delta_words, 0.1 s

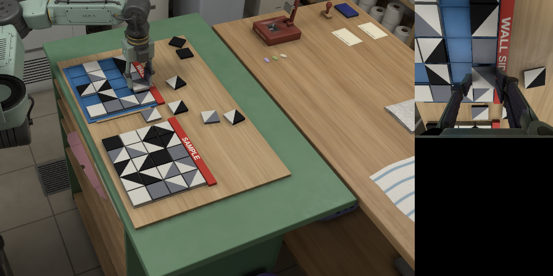R -135 1025 1268, 0 100 0, 89 0 45, 47. Base. Camera 1081, 5 70 71, 100 -8 0

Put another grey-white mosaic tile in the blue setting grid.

R down 4 close 5 B500500500
